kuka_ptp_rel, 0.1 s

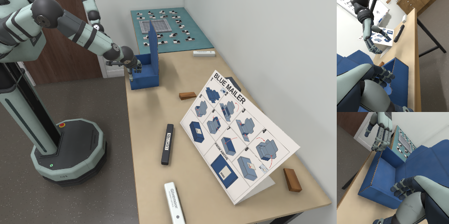R joints 121 17 5 80 -30 -31 -65, 569 -158 913, 1 3 -100, 33 94 3, 61, tips 12 2 104, 17 77 105, 3 76 105, -10 77 102. L joints 119 22 30 118 -6 22 -64, 469 27 880, 13 -15 -98, -63 75 -20, 66, tips 13 -1 104, 17 -79 105, 4 -79 105, -10 -79 102. Torso joints 719. Base. Camera 598 -1027 1511, 12 69 -71, 99 -16 1

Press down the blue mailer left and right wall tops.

R: PTP_REL {A1 -0.70, A2 -0.33, A3 0.43, A4 -1.26, A5 -0.28, A6 -0.94, A7 -0.04}
R: GRIP(61.8)
L: PTP_REL {A1 0.56, A2 1.02, A3 -1.59, A4 -4.19, A5 -0.95, A6 -7.64, A7 -2.96}
L: GRIP(59.5)
L: SET_thumb({thumb_x 0.0, thumb_y -8.6, thumb_z -0.2})
L: SET_index({index_x -1.0, index_y 5.5, index_z -0.1})
L: SET_middle({middle_x 0.0, middle_y 3.6, middle_z 0.0})
